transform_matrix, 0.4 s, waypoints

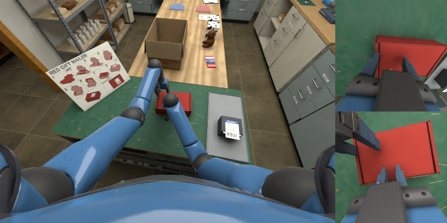R 574 -25 88, 50 -5 -87, -10 -99 0, 26. L 660 30 92, -4 -17 -98, -15 -97 17, 66. Base. Head 0 58. Camera 98 0 769, 53 0 -85, 0 -100 0
right matrix: 0.861 -0.100 0.499 0.574 -0.086 -0.995 -0.050 -0.025 0.501 0.000 -0.865 0.088; gripper: 0.026
left matrix: 0.988 -0.152 -0.036 0.660 -0.156 -0.973 -0.170 0.030 -0.009 0.174 -0.985 0.092; gripper: 0.066
base: 0.000 0.000 0.000
head: 0.000 1.013

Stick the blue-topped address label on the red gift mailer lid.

right matrix: 0.736 -0.404 0.543 0.537 -0.348 -0.914 -0.208 -0.085 0.581 -0.035 -0.813 0.128; gripper: 0.032
left matrix: 0.855 -0.518 0.028 0.663 -0.496 -0.832 -0.248 0.026 0.151 0.198 -0.968 0.109; gripper: 0.046
